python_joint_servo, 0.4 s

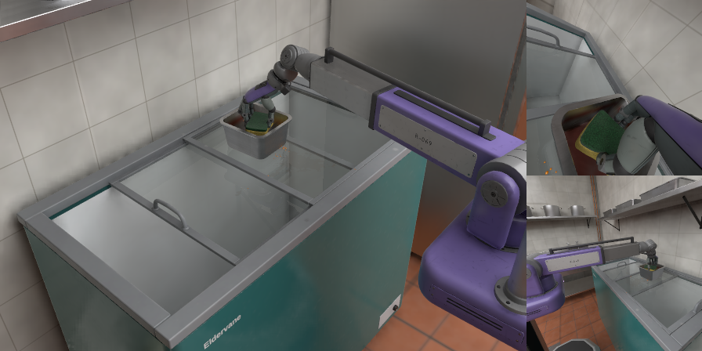R joints 10 92 203 27 -65 -49, 808 -50 957, 0 0 -100, 84 54 0, 48, tips 16 14 122, 21 76 123, 4 76 123, -13 71 120, -28 71 108. Torso joints 639. Camera -172 977 1779, 56 -59 -58, -74 -67 -3
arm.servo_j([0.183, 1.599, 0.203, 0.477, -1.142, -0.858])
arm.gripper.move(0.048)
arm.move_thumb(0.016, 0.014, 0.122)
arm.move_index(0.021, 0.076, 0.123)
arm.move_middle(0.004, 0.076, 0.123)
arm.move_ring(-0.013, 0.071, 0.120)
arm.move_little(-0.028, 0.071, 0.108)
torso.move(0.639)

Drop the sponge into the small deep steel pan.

arm.servo_j([0.183, 1.552, 0.203, 0.487, -1.099, -0.882])
arm.gripper.move(0.033)
arm.move_thumb(0.015, 0.018, 0.122)
arm.move_index(0.021, 0.073, 0.123)
arm.move_middle(0.004, 0.075, 0.122)
arm.move_ring(-0.013, 0.069, 0.120)
